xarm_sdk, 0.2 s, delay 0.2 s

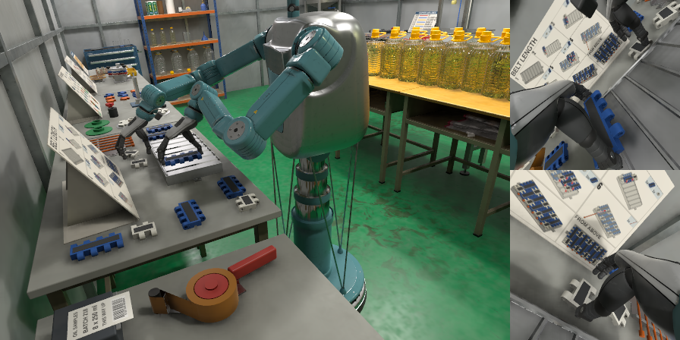R 648 -93 901, 0 0 -100, 99 15 0, 71, tips 15 4 125, 21 90 125, 4 90 125. L 477 63 923, 0 9 -100, -97 -24 -2, 96, tips 16 21 118, 21 -110 121, 4 -109 123. Base. Camera 390 1154 1365, -13 -89 -43, -98 18 -8
right.set_servo_cartesian([648.1, -92.8, 900.7, -179.8, 0.1, 98.8])
right.set_gripper_position(630)
right.move_thumb(15.0, 3.6, 124.6)
right.move_index(21.0, 89.6, 125.4)
right.move_middle(4.1, 89.9, 125.1)
left.set_servo_cartesian([477.3, 62.6, 922.9, -178.8, 5.1, -75.9])
left.set_gripper_position(850)
left.move_thumb(15.5, 21.1, 117.9)
left.move_index(20.9, -110.4, 121.4)
left.move_middle(4.1, -109.3, 123.3)
base.move(0.0, 0.0, 0.0)

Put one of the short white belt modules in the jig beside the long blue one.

right.set_servo_cartesian([648.3, -92.8, 884.5, -180.0, -0.1, 98.8])
right.set_gripper_position(631)
right.move_thumb(15.1, 3.1, 124.3)
right.move_index(20.9, 89.7, 125.4)
right.move_middle(4.1, 90.9, 125.1)
left.set_servo_cartesian([478.1, 62.0, 920.2, -178.8, 5.1, -75.9])
left.move_thumb(14.7, 17.2, 119.2)
left.move_index(21.3, -102.7, 124.3)
left.move_middle(4.1, -105.5, 124.1)
base.move(0.2, -0.1, 0.0)
